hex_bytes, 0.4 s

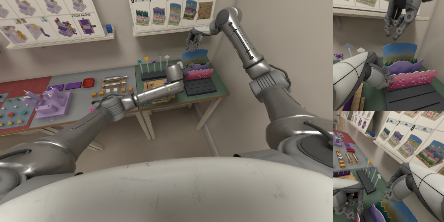R 141 393 663, -30 96 -3, -71 -20 67, 3, tips 16 37 135, 17 65 135, 7 47 80, -11 43 71. L 136 513 590, 58 78 24, 28 9 -96, 0, tips 18 -46 133, 18 -57 135, 7 -48 68, -11 -46 60. Base. Camera 620, 0 86 50, 100 0 0

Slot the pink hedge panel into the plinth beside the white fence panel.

800800800800800800F8A8008008008008008008008008008008008007267E342080C7FF7FFFFF7F7814806800800800800800800800800800800800800
